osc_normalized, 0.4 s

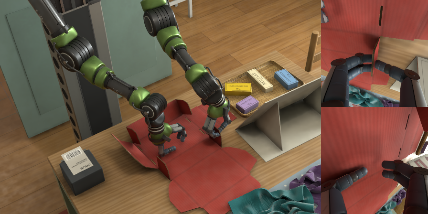R 566 52 17, 9 59 -80, -12 81 58, 29, tips 0 -23 129, 12 23 130, -12 23 131. L 641 177 48, 16 -20 -97, -1 98 -20, 0, tips 0 7 128, 12 -7 130, -12 -7 130. Base. Camera 1532 -592 1293, -63 38 -68, 57 82 -7

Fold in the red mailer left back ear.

[0.000, 0.000, 0.000, 0.000, 0.000, 0.000, 0.30, 0.000, 0.000, 0.000, 0.000, 0.000, 0.000, 0.000, 0.000, 0.000, -0.072, -0.024, 0.054, -0.002, -0.004, -0.014, 1.00, 0.000, 0.017, 0.022, 0.000, -0.005, 0.008, 0.000, -0.003, 0.007, 0.000, 0.000, 0.000]
